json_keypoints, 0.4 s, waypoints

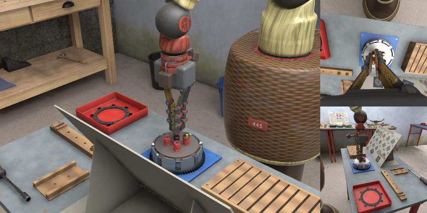R 452 -130 96, -1 0 -100, 1 100 0, 6. Camera 1154 331 620, -71 -51 -49, -57 82 -3
{"arm": {"points": [453.3, -130.4, 216.0, 452.2, -143.3, 95.9, 452.5, -117.2, 96.0]}}

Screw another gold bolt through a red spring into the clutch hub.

{"arm": {"points": [450.8, -130.1, 216.0, 441.1, -135.3, 96.0, 458.1, -124.3, 95.9]}}
